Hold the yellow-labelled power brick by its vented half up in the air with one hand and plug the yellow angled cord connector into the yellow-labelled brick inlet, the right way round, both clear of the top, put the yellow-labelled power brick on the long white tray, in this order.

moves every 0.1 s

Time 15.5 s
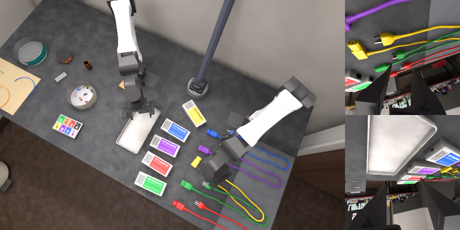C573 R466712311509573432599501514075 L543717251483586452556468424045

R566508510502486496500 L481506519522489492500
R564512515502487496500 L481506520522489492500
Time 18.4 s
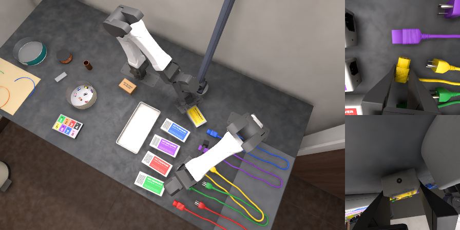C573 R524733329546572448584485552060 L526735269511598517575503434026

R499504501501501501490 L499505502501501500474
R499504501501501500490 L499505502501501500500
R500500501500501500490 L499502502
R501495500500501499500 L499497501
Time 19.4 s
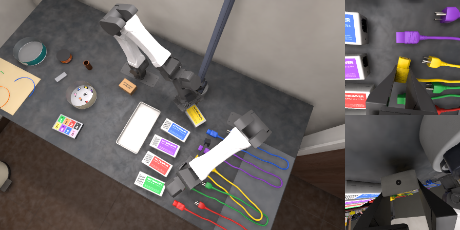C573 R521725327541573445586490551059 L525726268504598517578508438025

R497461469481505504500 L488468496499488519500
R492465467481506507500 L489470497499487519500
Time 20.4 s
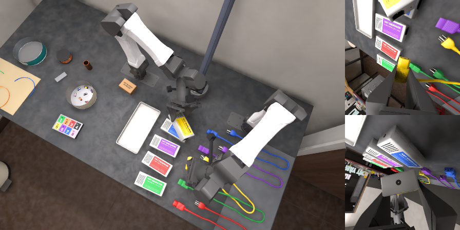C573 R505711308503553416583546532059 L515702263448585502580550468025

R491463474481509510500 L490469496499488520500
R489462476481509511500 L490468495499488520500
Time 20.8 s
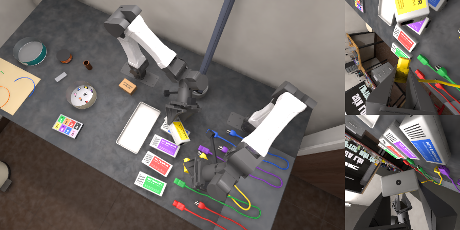C573 R500704302489539409573565519059 L512692261431572491572566479025

R489461480482511512500 L491465493499489520500
R488461482483512512500 L491465494499489520500
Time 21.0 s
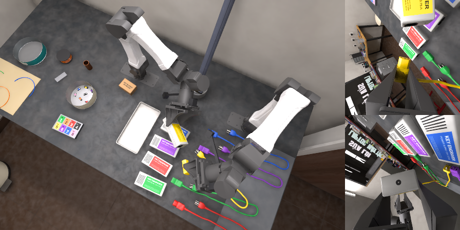C573 R498700299481530406567574510059 L511686259424563485565574484025

R488462484484512512500 L492467495499490519500
R487463486486512512500 L493470498499491518500
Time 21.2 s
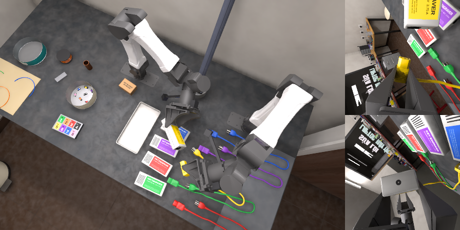C573 R497695297474521406560580502059 L509681258419555478558580488025

R488467489488511509500 L493476504498494515500
R489474493491510507500 L493485510498496511500
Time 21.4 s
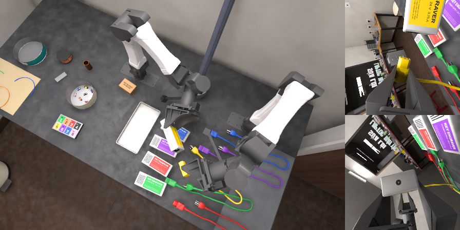C573 R495691294469513406553585494059 L508678258416548474551585490025

R492482497493508503500 L493491512498498507500
L493494513
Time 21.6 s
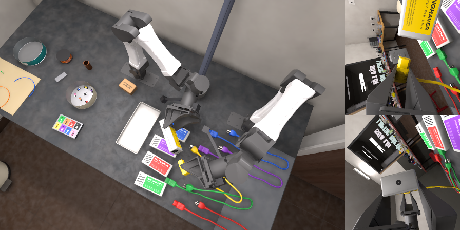C573 R494688293465509407549587490059 L507678260415545472549587491025

R496491500496504498500 L494494509
R496492500 L496493506
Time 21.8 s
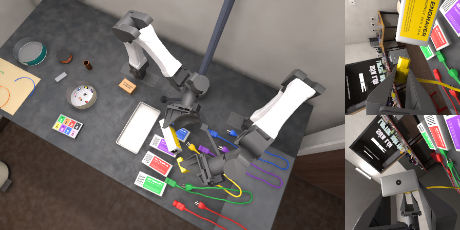C573 R494688293464509407549587490059 L507678261415545472549587491025

hold
hold
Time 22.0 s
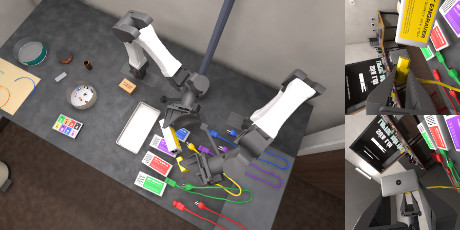C573 R494688293464509407549587490059 L506678262415545472549587491025

hold
L493495505500503504500
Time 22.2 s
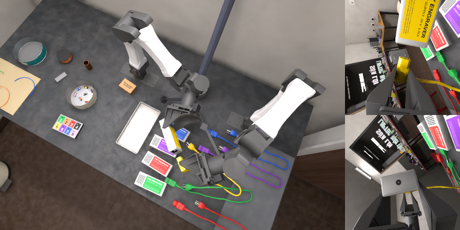C573 R494688293464509407549587490059 L506678262415545472549587491025

L489498508503506506500
L487499510503508507500
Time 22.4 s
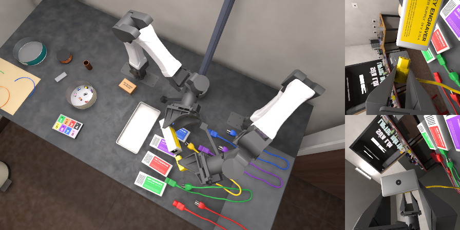C573 R494688293464509407549587490059 L505678263413543476546588492025

L489499510503507507500
L490499510502506506500
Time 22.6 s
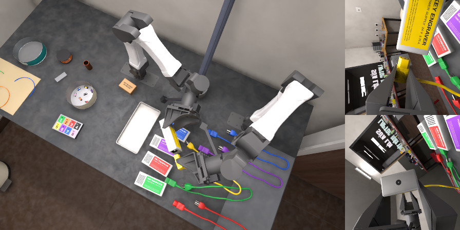C573 R494688293464509407549587490059 L504679264412542479544589491025

L491499509502506506500
hold
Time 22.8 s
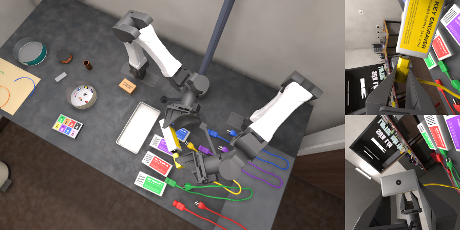C573 R494688293464509407549587490059 L503680265410540482542590492025

L494496506501504504500
hold
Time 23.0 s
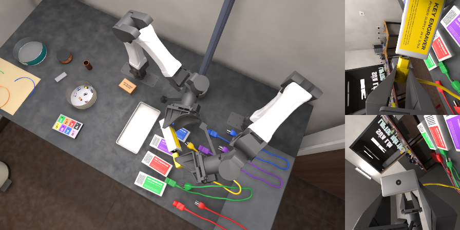C573 R494688293464509407549587490059 L502680265410540483541591492025

hold
hold
L496495507501504504500
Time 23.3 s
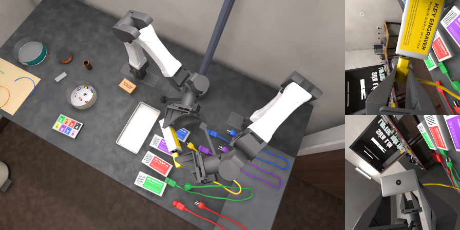C573 R494688293464509407549587490059 L502680265410540483541591492025

L496495509
L495495510501505503500
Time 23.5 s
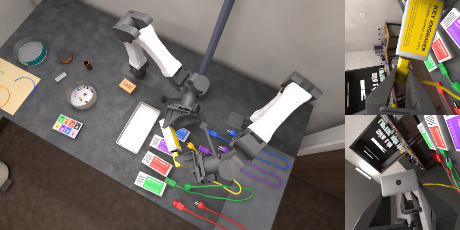C573 R494688293464509407549587490059 L502680266409539484541591492025

L495495509
L495494508
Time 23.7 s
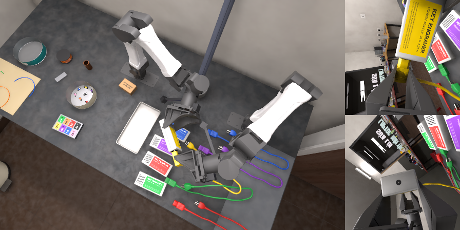C573 R494688293464509407549587490059 L502680267409539485540591492025

L496494508500504503500
L496495508
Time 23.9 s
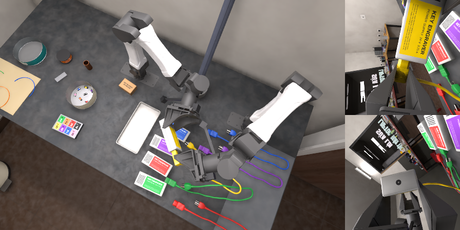C573 R494688293464509407549587490059 L502680268409539486540591492025

L496496509501504503500
R498491499 L496497512502505503500
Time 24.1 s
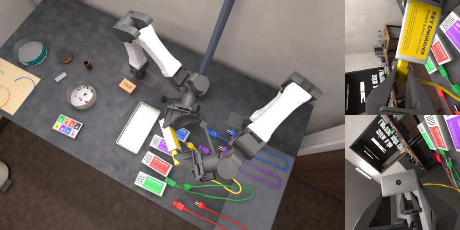C573 R494688293464509407549587489059 L502680268409539486540591491025

R500491498496501496500 L497498516503507502500
R503489496496500495500 L498499519504508502500
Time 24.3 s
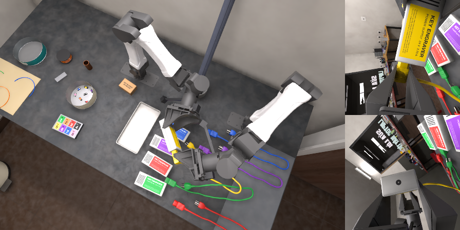C573 R494688293464509407548587490059 L501680269409539488540591492025

R505488494495499494500 L499500524506510501500
R508487493495497493500 L499501531508513501500
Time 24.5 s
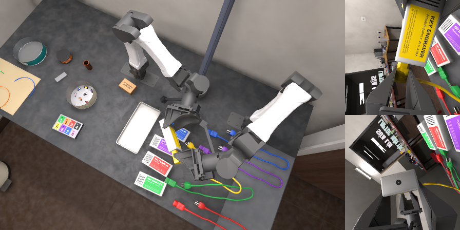C573 R494688293465509407549587490059 L501680269409539488540591492025

R511485491495495491500 L500503536509515500500
L500503537510515500500
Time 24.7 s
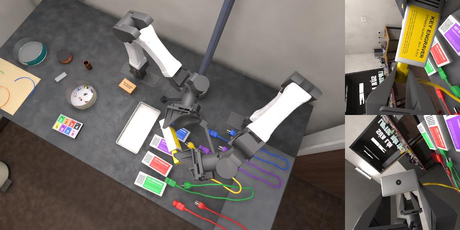C573 R494688293465509407549587490059 L501680270409539489540591492025

hold
R510484492495496492500 L500502536
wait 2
R519478488493491488500 L503503552513520500500
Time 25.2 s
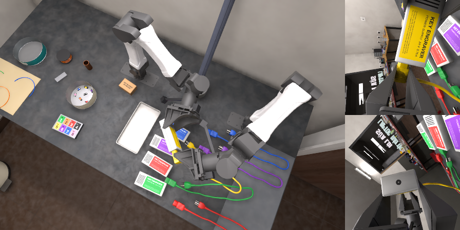C573 R494688293465509407549586490059 L501680270409539489540591492025

R528473484491486484500 L507504568517525499500
R534469480490483481500 L511507582521530498500
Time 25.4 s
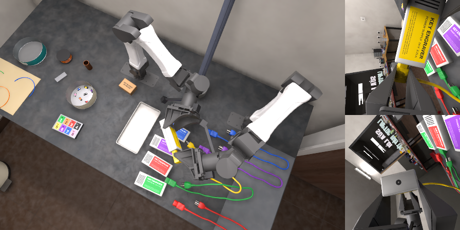C573 R495688293467509406550586490059 L502681271409540490540591493025

R539465477489480479500 L514508593524535497500
R546461474487476477500 L517510606528540495500
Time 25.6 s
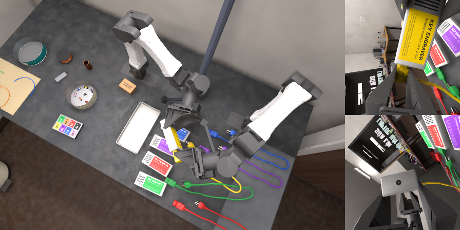C573 R496688293467508406550586490058 L502681272409540490540591493025

R552455471486473475500 L521512618532545494500
R558450469484469473500 L527513630537549493500
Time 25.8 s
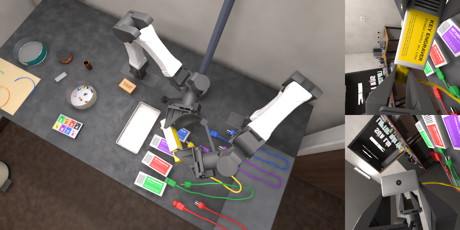C573 R496688293468508406550586490058 L502681273409540491541591493025

R563445467483467471500 L531513640540553492500
R563445466483467471490 L532513640540554491500
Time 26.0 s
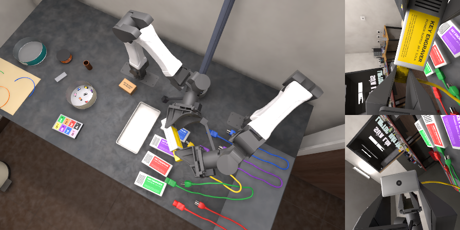C573 R497688293469508405550586491058 L502681274409540491540591494025

L531512638
L532512637
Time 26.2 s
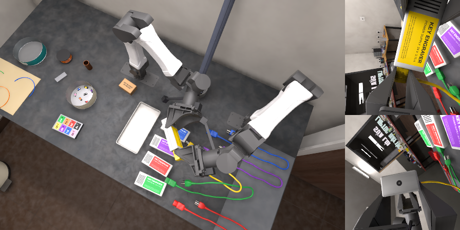C573 R497688293469508405550586491058 L502682274409540491541591492025

R562443465483467470500 L534511638543554492500
R568438464481463468500 L539510647548559491500
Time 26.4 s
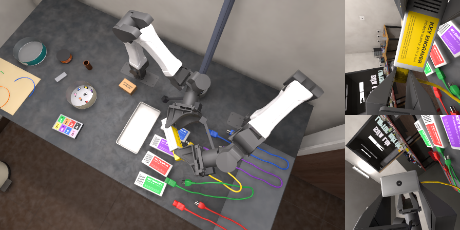C573 R497688293469508405550586491058 L502682274409540490541591492025

R573433463480461467500 L543508654551563490500
R569437464481463468500 L539508646547559490500
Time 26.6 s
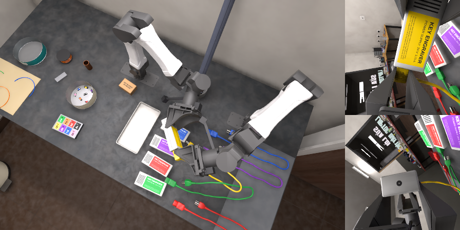C573 R497688293469508405550586491058 L502682274409540490541591492025

R561443466483467470500 L534509634542554491500
R554450468484471472500 L527510622538549492500
R547456470486475474500 L522510611533544494500
R540461473487479476500 L516509598528538495500
R533466476489483479500 L511508584523533496500
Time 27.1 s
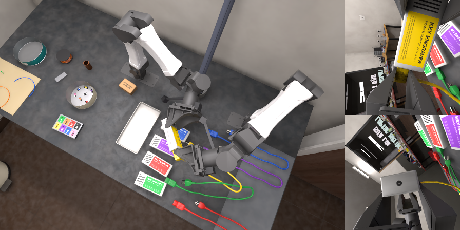C573 R497688293469509405550586491058 L502682274409540488541591492025

R526470479490486482500 L507507571519528497500
R520474482491490484500 L503505558515522498500
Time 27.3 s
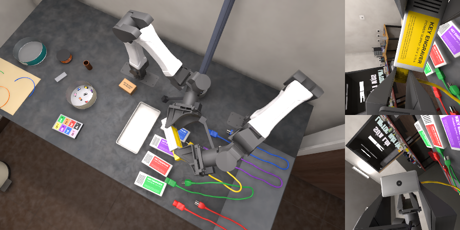C573 R497688293468509406549587491058 L502682273409540487541591492025

R513478485492494486500 L499501544510517500500
R507481489493498489500 L497498530506511501500
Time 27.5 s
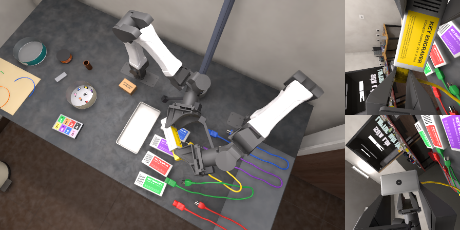C573 R496688294468509406548587492058 L501682273409540486541591492025

R501484494494501491500 L497492515502506503500
R494486498494504494500 L496487500497500504500
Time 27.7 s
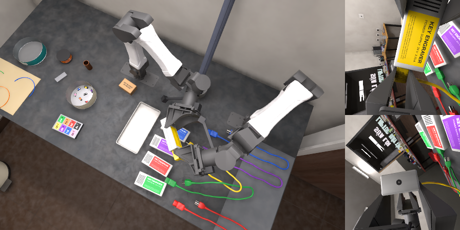C573 R496688294467509406548587492058 L501682272410540485541591493025

R488488502495508497500 L497481485493494506500
R484490505496510499500 L497476473490489507500
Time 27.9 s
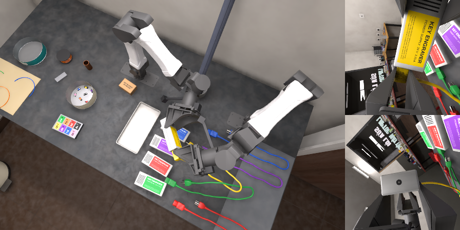C573 R495688294466509406548587491058 L501682271410540483541591492025

R483491507496511499500 L497475472490489507500
R484491506496510499500 L497476477491491507500
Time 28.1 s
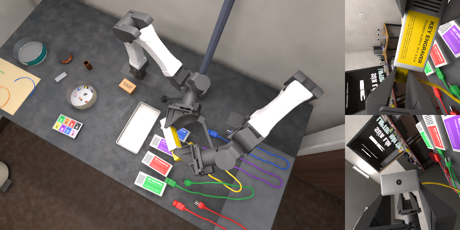C573 R495689294466510406548587492058 L501682271410540482541591493025

R489489502495507497500 L496481490494497506500
R495486498494504494500 L495486504498502504500
R497486497493503493500 L495487506498503504500
hold
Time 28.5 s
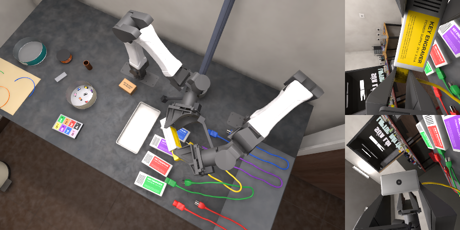C573 R495689294466509406547588492058 L501682272410540484541591492025

hold
hold
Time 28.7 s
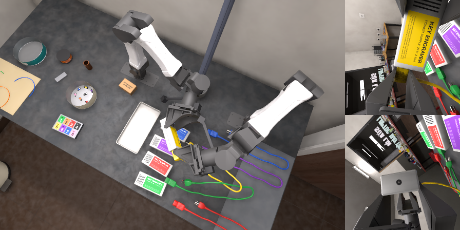C573 R495688294466509406547588491058 L501682272410540484541591492025

L496488503498501504517
hold
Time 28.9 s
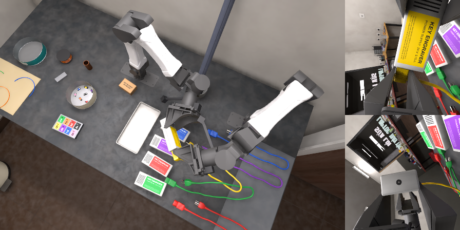C573 R495688294466509406548588491058 L501681272410539484541591492029

hold
hold
hold
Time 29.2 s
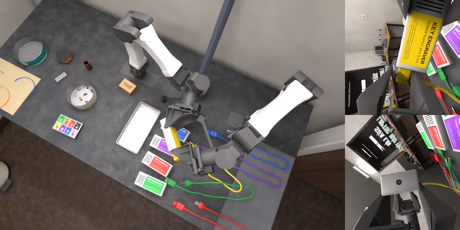C573 R495688294466509406547588492058 L501681272409538483540591491042

hold
L500490500497500500500
L502489497496499498497
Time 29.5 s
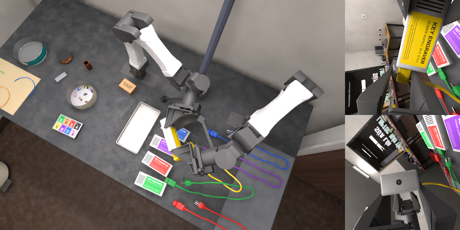C573 R495688294466509406547588492058 L501680272409539483540591491042

L503490497496499497500
L503492498497499498500
